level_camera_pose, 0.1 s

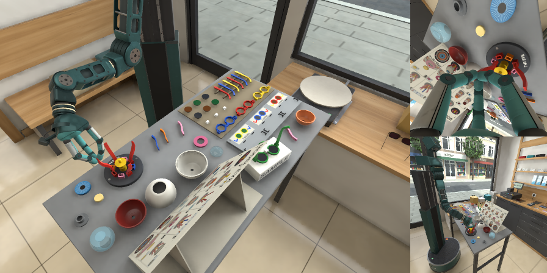R -340 623 451, 46 81 -36, 27 26 93, 0, tips 0 -10 152, 5 3 150, -8 5 152. Base. Camera 759, 1 75 66, 100 -1 0
R415656363546581464527526593000t500500500i500500500m500500500 B500500500

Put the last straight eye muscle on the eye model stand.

R415659363t500505497m506494496
